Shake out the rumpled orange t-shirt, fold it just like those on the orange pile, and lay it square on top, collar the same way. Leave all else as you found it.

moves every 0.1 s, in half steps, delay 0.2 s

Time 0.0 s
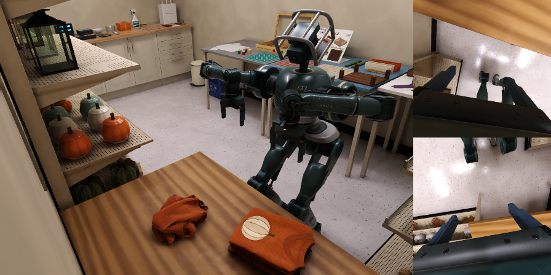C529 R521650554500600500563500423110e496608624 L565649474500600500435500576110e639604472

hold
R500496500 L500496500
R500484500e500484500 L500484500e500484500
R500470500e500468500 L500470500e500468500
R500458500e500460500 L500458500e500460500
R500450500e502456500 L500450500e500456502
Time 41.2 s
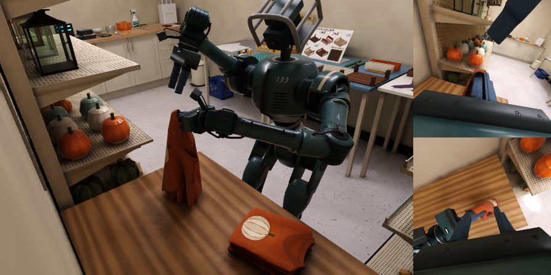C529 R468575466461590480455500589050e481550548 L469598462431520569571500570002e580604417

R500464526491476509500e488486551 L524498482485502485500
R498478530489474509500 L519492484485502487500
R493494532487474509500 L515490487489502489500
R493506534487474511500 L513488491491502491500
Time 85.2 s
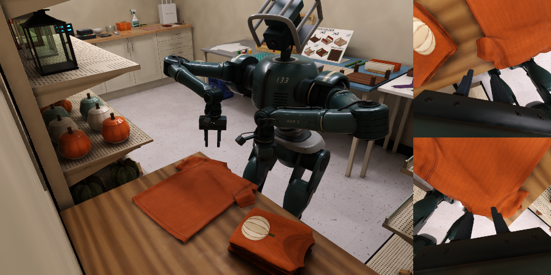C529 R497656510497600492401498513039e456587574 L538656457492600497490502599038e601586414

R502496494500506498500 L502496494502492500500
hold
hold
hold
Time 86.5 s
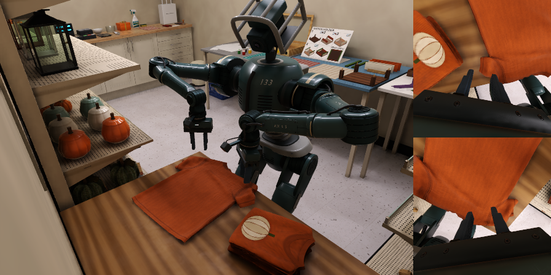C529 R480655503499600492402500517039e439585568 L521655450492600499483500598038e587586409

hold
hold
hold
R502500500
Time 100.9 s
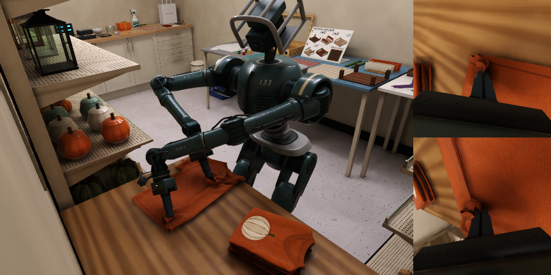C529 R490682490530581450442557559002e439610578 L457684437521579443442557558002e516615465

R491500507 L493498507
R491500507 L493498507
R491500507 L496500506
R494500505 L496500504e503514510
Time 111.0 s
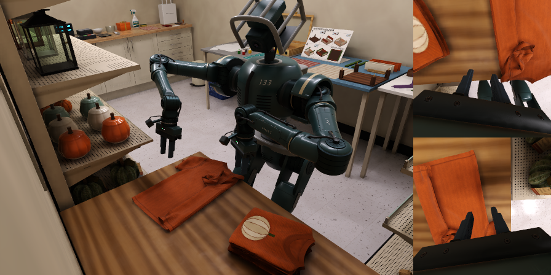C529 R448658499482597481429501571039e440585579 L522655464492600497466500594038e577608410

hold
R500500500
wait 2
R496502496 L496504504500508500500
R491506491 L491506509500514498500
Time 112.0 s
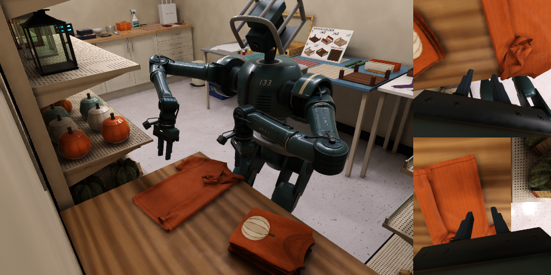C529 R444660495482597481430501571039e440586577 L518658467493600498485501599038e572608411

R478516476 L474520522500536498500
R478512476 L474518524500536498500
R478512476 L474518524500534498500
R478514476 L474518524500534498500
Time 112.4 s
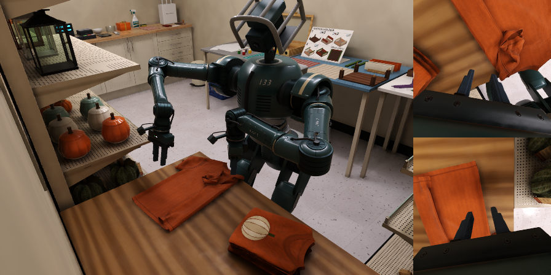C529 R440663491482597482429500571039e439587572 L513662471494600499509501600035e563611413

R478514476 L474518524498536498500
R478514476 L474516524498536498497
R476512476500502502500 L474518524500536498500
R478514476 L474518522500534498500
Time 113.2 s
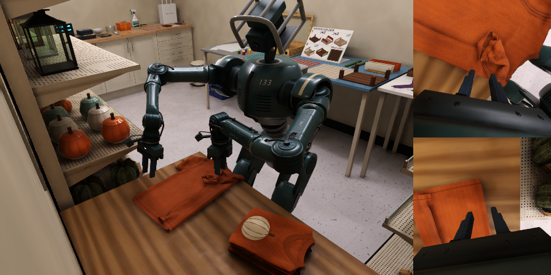C529 R429670479481597482430500572039e440592561 L501670483499600501562500578029e548614422

R480512476 L476516520500532500500
R482512478 L478516518500530498500
R485508485 L483512517500524498500
R491506491 L489508511500516500500
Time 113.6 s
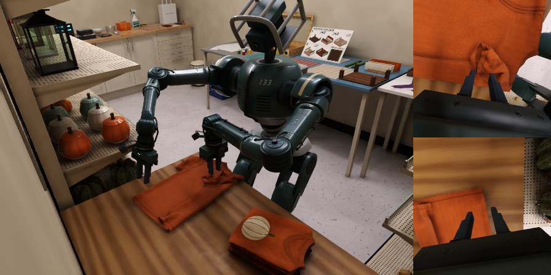C529 R425672475481597482430500571039e440595556 L496674486500600500578500563029e542615427

R496502496 L496504506500508500500
R498500498 L498500500
hold
hold
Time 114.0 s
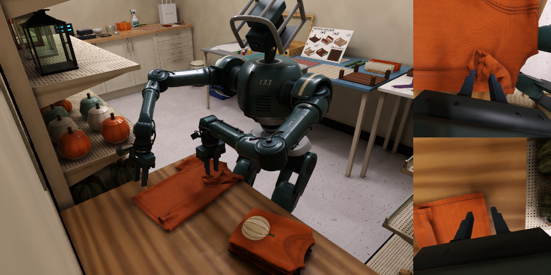C529 R423673473481597482430500572039e441596554 L495675488500600500583499557029e540616428

L500504502500500500497
L498510504
L497514508500498500500e494500505
L497518510
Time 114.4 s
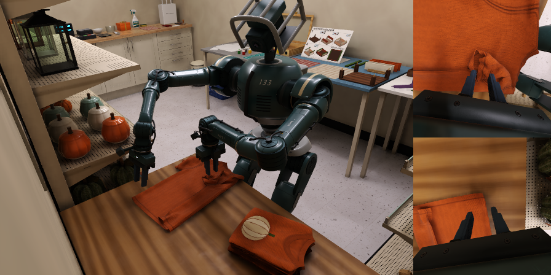C529 R423673473481597482430500571039e441596554 L494676488500600500582499557026e540616429

L497522508
L498526504
L500524502
L500522502
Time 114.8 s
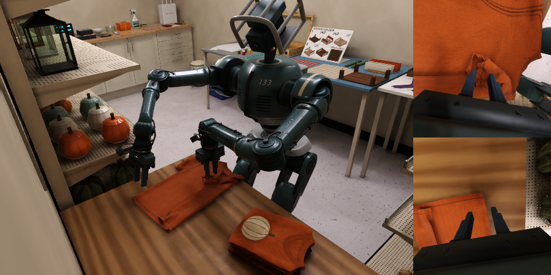C529 R423673473481597482430500571039e441596554 L494681490501600500582499557026e538618430

L500516500500500502497
L500512500
hold
L500502500
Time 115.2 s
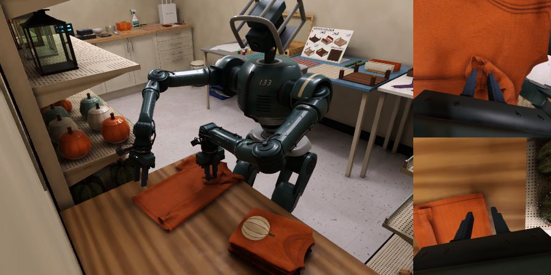C529 R423673473481597482430500572039e441596554 L494685490500600500582500557023e539620430

L500500500500500500494
hold
hold
hold
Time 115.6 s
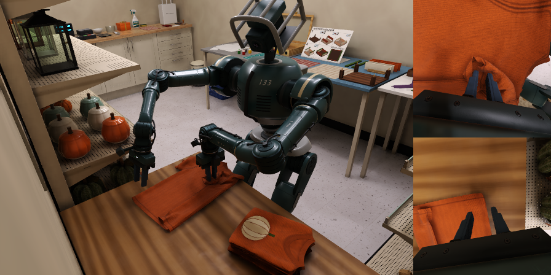C529 R423673474481597482430500572039e441596554 L494685490500600500582500557017e539620430

L500500500500500500491
L500500500500500500491
hold
L500500500498500500495
hold
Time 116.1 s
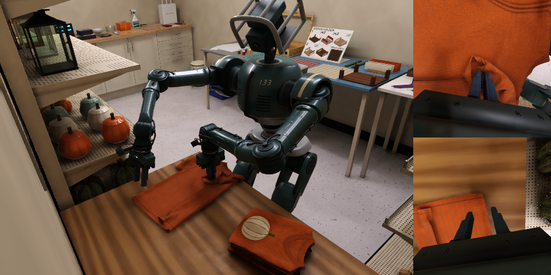C529 R423673474481597482430500572039e441596554 L494685490500600500582500557007e539620430

L500500500500500500500
hold
hold
hold
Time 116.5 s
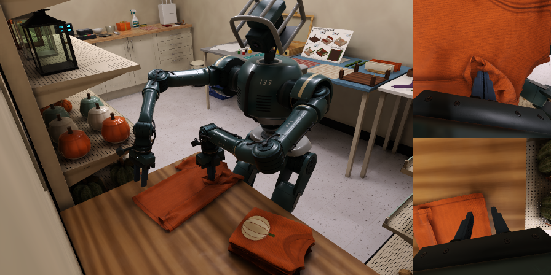C529 R423673474481597482430500572039e441596554 L494685490500600500582500557001e539620431

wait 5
L498496502500502500500
L498494506500508500500
L497492512500512500500
L497488514500516500500
L495488516500518500500
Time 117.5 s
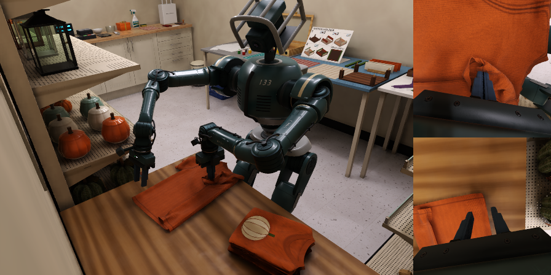C529 R423673474481597482430500572039e441596554 L494683492500600500586500552001e537619431

L495490518500520498500
L495492518502520494500
L495496518503520492500
L495500518503518492500
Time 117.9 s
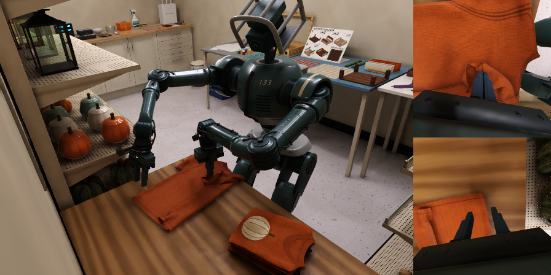C529 R423673474481597482430500572039e441596554 L492681496503600501593497538001e534618434

L495500518503518490500
L495500518503518490500
L495502516503518492500
L493504515503518490500
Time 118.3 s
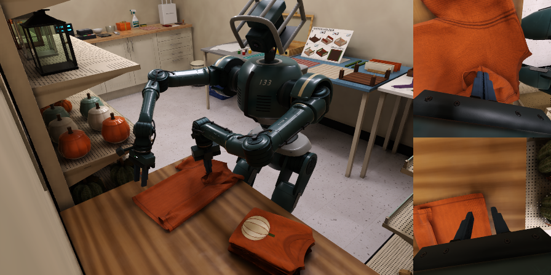C529 R423673474481597482430500572039e441596554 L491681499509600502596491526001e531618438

L493504515503518490500
L495504516503516490500
L495506516501516488500
L495506514501516488500
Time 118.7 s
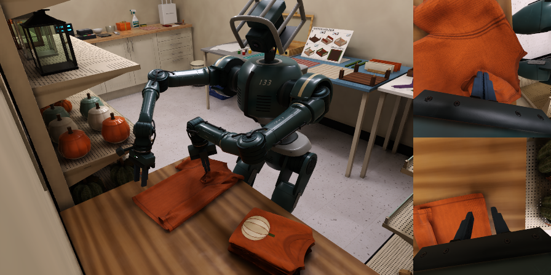C529 R423673473481597482430500572039e441596554 L490682503518598502598482511001e527619443

L495506512501514490500
L497504508501512492500
L498502506500508496500
L498502502500504498500
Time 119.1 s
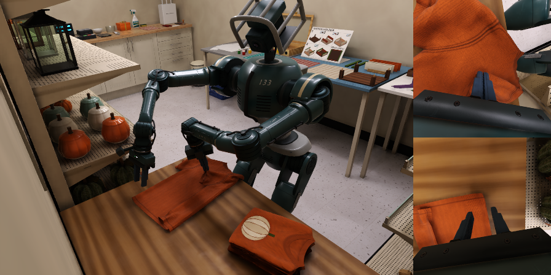C529 R423673473481597482430500572039e441596554 L489683505525597501597475502001e524620449

hold
hold
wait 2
L500498500500500500519
hold
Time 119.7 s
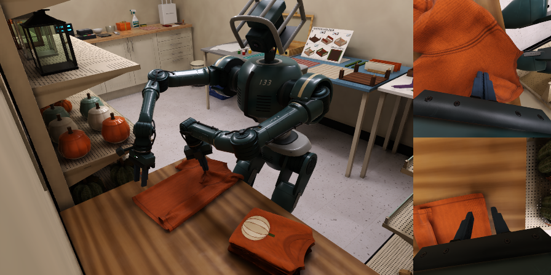C529 R423673473481597482430500571039e441596554 L488683505526597500597474500001e524620450

L500498500
L500496500
L498494502
L496492502
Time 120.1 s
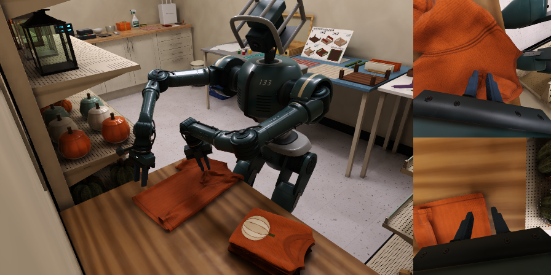C529 R423673474481597482430500572039e441596554 L488683505526597500597474500020e523620450

L492486501
L488480501
L486472503
L486470501
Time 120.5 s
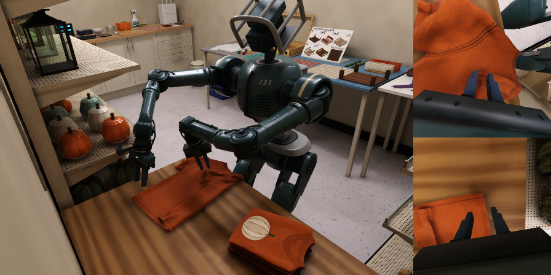C529 R423673474481597482430500572039e441596554 L487680506526597500597474500020e523618450

L490480501500504504500
L494490503501510506503e498486498
L494494505501516508500
L489492507503520512500
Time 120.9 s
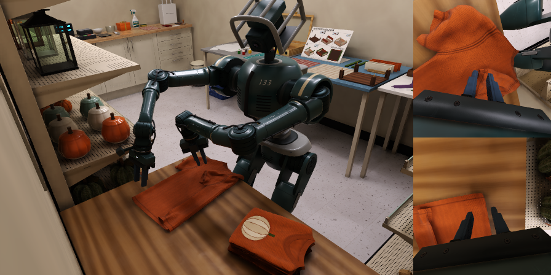C529 R423673474481597482430500572039e441596554 L484675506524597500597476496023e522615451

L487490509503524514500
L487490509503526516504
L489490511505526516500
L487490511505526516500
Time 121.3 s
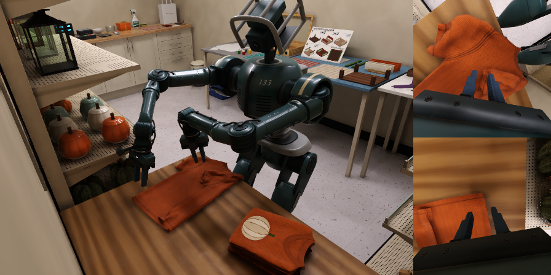C529 R423673473481597482430500572039e441596554 L482673508515599498597485481027e521613451

L485490511503526516500
L483492513503526514506
L481496516499526510500
L478500518493528507504
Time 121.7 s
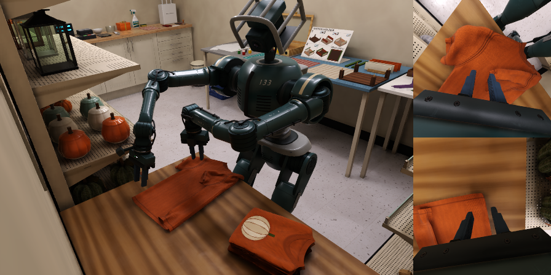C529 R423673473481597482430500571039e441596554 L479671510502600499592498462031e521612450

L476502520491528507500
L474502520491528507503
L474502520491526507500
L476502520492524505500
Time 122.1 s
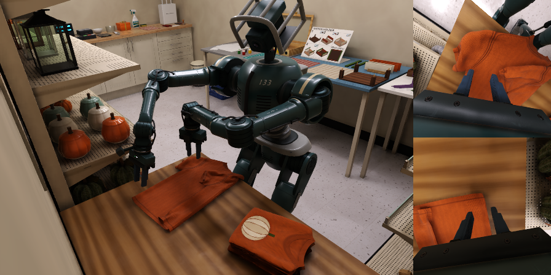C529 R423673474481597482430500572039e441596554 L474671514496600495582501443040e518610456

L483502515494518505500
L489502511496514504500
L494500505
hold
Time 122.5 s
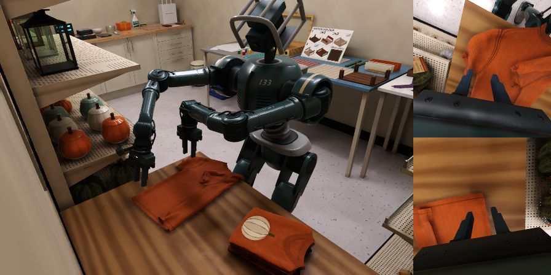C529 R423673474481597482430500572039e441596554 L469672518490599490571500429040e516609462

hold
hold
R502500498
R504500496 B500498500
R507500493 B500495500
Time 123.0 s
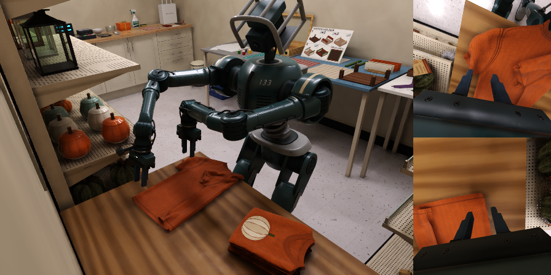C529 R423673473481597482430500572039e441596554 L469671518490599490570500429040e516609462

R507500491e503496486 B500493500
R509500489e505492488 B500492500
R511500487 Le500492498 B500491500
R513500485 B500491500
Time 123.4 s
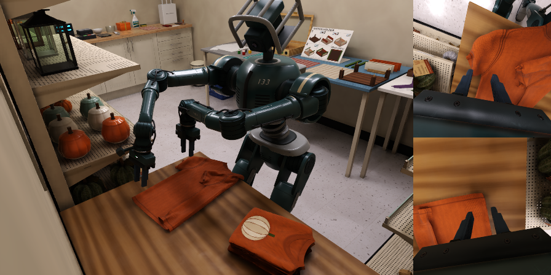C529 R423673473481597482430500572039e440595554 L467672520490599490570500429040e514609464

R509500487 B500491500
R509502491 B500493500
R505500492 B500495500
hold
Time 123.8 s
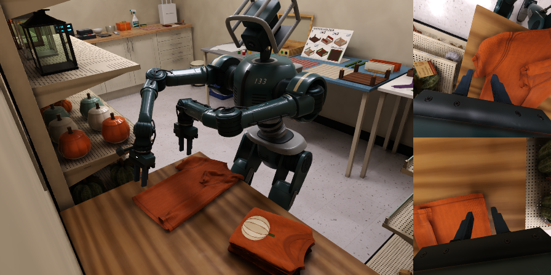C529 R423673474481597482430500571039e438595554 L464672524490599490570500429040e512608467

R502500498
hold
hold
hold
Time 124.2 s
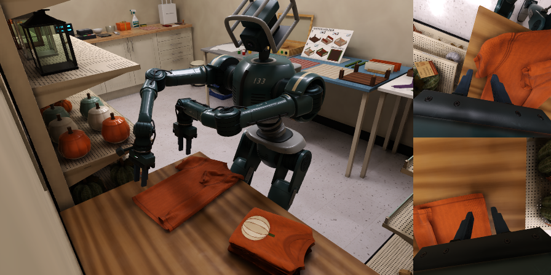C529 R423673473481597482430500571039e438595554 L464671524490599490570500429040e511608467

hold
hold
hold
R500500500
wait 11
R500502500 L498502504
R498504500 L496506506500500498497
R498508502 L495510510502500498500
R498510502 L493512513502500498497
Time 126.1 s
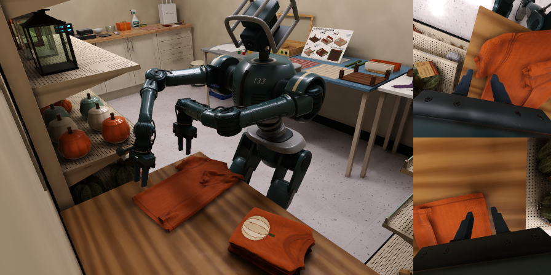C529 R423673473481597482430500572039e438595554 L464672524491599490570500429037e511608469

R496510502 L491512515502500498500
R496512502 L491514517502500498496
R498512502 L491514517502500498500
R498512502 L489514517502500498500
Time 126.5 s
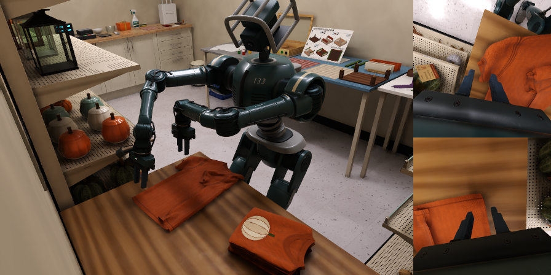C529 R423676474481597482430500572039e438597554 L462675528493599492570500429030e510610472

R496514502 L491514515502502500500e504548518
R498516500 L493516511502500500500e515580515
R500518500 L496520502502498498500e513560511
R500520500 L498524496500498498497
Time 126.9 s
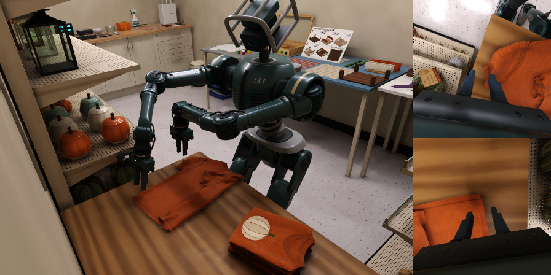C529 R422679474481597482430500571039e438598554 L460679531494600494570500429030e511620476

R498522500 L500524498e506518502
R500522500 L502522502e508524505
R500518500 L502516498500502502500e508520499
R500514500 L507514493
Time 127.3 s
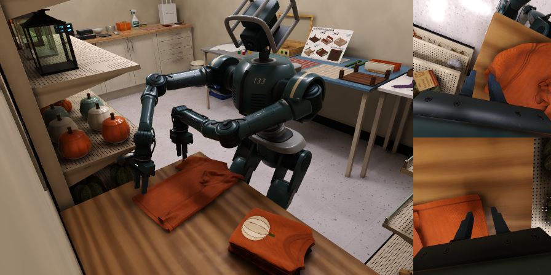C529 R422683474481597482430500571039e438601553 L460684531494600494571500429027e513626478

R500510500 L507510493
R500508500 L504506494
L502504496
hold
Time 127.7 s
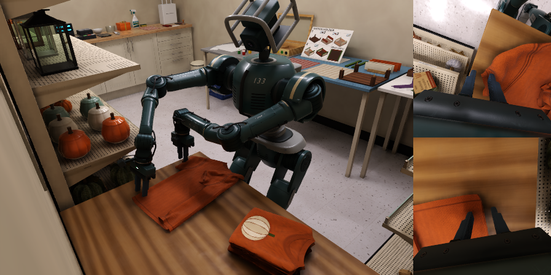C529 R422686474481596482430500571039e438602552 L461686529493600494570500429027e514628476

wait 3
R500502500 L500502500
R500506498 L500504500
R500508498 L500506500
R498506498 L500506500
